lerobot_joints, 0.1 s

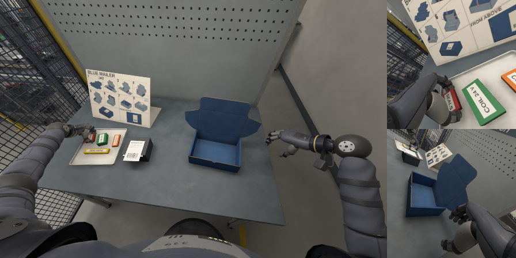R joints -1 36 17 115 69 -81 -35, 455 -318 173, 13 12 -98, 73 66 18, 50, tips 15 14 125, 21 79 125, 4 79 125, -13 79 121, -27 82 109. L joints 29 53 -24 45 64 -38 -7, 555 638 18, 0 0 -100, -94 -33 0, 52, tips 15 -14 124, 24 -80 125, 6 -80 125, -10 -40 65, -21 -39 59. Torso joints 824. Base. Head 4 51. Camera 126 5 680, 63 5 -78, 8 -100 0
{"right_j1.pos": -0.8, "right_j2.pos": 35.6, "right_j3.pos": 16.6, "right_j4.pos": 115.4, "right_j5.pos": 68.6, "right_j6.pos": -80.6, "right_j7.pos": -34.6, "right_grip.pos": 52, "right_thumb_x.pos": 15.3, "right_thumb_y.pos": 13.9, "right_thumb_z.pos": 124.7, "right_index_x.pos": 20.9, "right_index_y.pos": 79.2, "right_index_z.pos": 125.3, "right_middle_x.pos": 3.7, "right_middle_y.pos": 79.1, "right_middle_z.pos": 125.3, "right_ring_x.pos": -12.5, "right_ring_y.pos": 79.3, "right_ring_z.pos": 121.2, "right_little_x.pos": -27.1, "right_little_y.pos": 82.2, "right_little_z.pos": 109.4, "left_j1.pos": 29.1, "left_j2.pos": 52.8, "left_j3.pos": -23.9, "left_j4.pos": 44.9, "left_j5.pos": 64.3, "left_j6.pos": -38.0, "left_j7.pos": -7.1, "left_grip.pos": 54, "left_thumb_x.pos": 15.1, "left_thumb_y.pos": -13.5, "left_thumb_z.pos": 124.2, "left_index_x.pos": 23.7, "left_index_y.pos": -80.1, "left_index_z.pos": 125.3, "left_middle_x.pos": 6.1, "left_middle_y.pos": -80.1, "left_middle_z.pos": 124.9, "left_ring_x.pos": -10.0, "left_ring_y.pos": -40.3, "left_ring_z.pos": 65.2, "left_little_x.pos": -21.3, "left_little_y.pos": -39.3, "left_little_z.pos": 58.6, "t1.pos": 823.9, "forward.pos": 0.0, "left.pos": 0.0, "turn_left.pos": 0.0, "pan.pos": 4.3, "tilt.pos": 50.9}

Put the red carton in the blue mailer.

{"right_j1.pos": -0.7, "right_j2.pos": 35.6, "right_j3.pos": 16.4, "right_j4.pos": 115.4, "right_j5.pos": 68.5, "right_j6.pos": -80.6, "right_j7.pos": -34.5, "right_grip.pos": 53, "right_thumb_x.pos": 15.3, "right_thumb_y.pos": 13.9, "right_thumb_z.pos": 124.7, "right_index_x.pos": 20.8, "right_index_y.pos": 79.2, "right_index_z.pos": 125.3, "right_middle_x.pos": 3.7, "right_middle_y.pos": 79.1, "right_middle_z.pos": 125.3, "right_ring_x.pos": -12.5, "right_ring_y.pos": 78.9, "right_ring_z.pos": 121.1, "right_little_x.pos": -27.6, "right_little_y.pos": 82.2, "right_little_z.pos": 109.3, "left_j1.pos": 29.4, "left_j2.pos": 52.6, "left_j3.pos": -24.0, "left_j4.pos": 44.5, "left_j5.pos": 64.3, "left_j6.pos": -38.2, "left_j7.pos": -7.3, "left_grip.pos": 37, "left_thumb_x.pos": 16.2, "left_thumb_y.pos": -32.5, "left_thumb_z.pos": 121.3, "left_index_x.pos": 22.7, "left_index_y.pos": -71.6, "left_index_z.pos": 124.3, "left_middle_x.pos": 6.1, "left_middle_y.pos": -72.0, "left_middle_z.pos": 123.0, "left_ring_x.pos": -10.0, "left_ring_y.pos": -40.2, "left_ring_z.pos": 62.4, "left_little_x.pos": -20.6, "left_little_y.pos": -39.3, "left_little_z.pos": 56.2, "t1.pos": 823.8, "forward.pos": 0.0, "left.pos": 0.0, "turn_left.pos": 0.0, "pan.pos": 4.3, "tilt.pos": 50.9}
